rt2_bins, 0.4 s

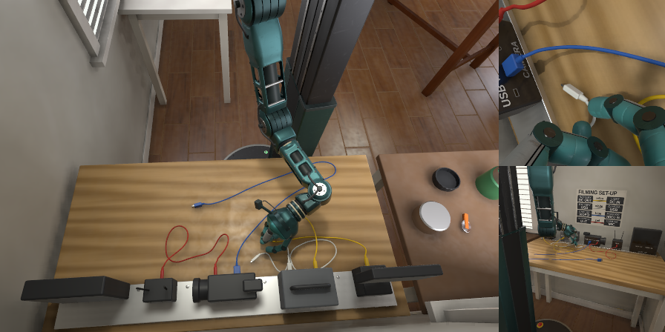R 137 473 52, 49 29 -82, -79 -25 -56, 25, tips 0 30 106, 14 8 152, -14 8 152. Base. Camera 255 649 967, -12 -44 -89, -98 20 3

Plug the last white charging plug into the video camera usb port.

0 142 142 108 126 128 159 213 128 128 128 128 128 128 128 128 128 128 128 128
